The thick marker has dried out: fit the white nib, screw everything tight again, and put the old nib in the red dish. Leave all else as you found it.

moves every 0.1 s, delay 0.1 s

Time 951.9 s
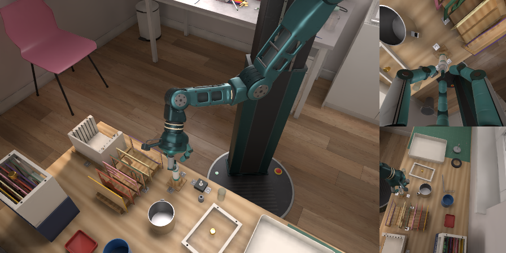C549 R484700380500600500519500598033t500475652i521512652m478512652e549645419

Rt500503500i496498500m504498500
Rt500504500
Ri496497500m504498500
Rt500504500i496497500m504498500
Rt500504500i496497500m504498500
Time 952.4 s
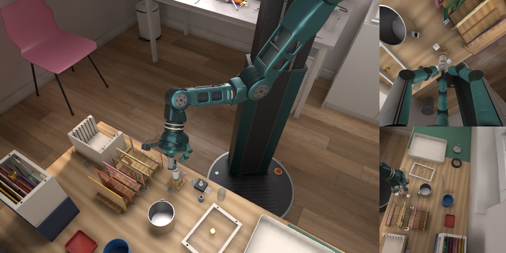C549 R484700380500600500519500598026t500478652i518510653m482511652e549645419

Ri496497500m504498500
Rt500504501i495497500m504497500
Rt500504501i495497500m504497500
Rt500504500i495497500m504497500
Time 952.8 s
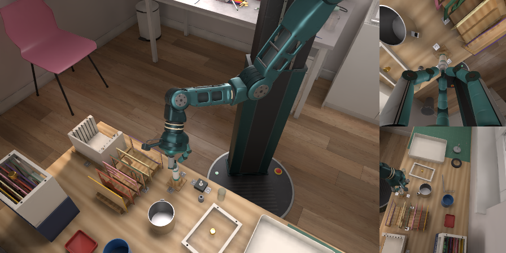C549 R484700380500600500519500598016t500483652i513508653m486508653e549645419

Rt500506500i495497500m505497500
Rt500506500i495497500m505497500
Rt500505500i495497500m505497500
Rt500502498i496498497m503498498
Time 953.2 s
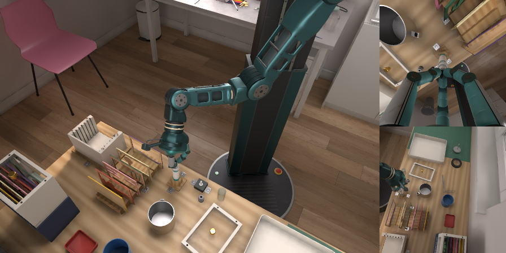C549 R484700380500600500519500598006t500488653i509505653m490506653e549645419

Rt500506496i491495494m508495495
Rt500510494i487492490m513493491
Rt500512494i486492491m514492491
Rt500511494
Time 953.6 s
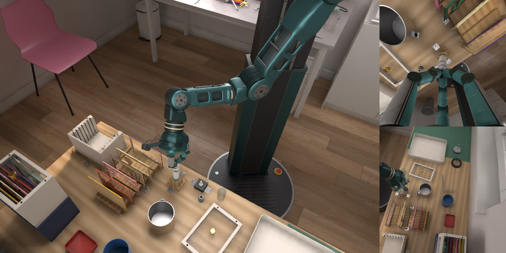C549 R484700380500600500519500598003t500489652i507504652m491505653e549645419

hold
hold
R500493500500501500500
R500486498500502500500
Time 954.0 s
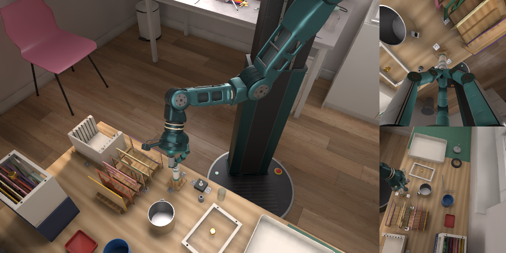C549 R484700380500600500519500598002t500489652i507504652m492505652e549645419

R504488489500502500500
R508494479500502500500
R513503466501502500500
R516511458500502500500
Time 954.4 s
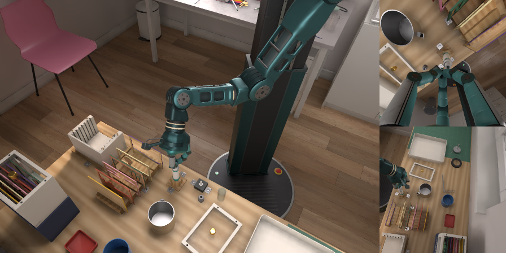C549 R485695375500600500522500598002t500489652i507504652m492505652e550645417

R515520457500502500500
R513527462500503500500
R511533471
R508536479499502501500
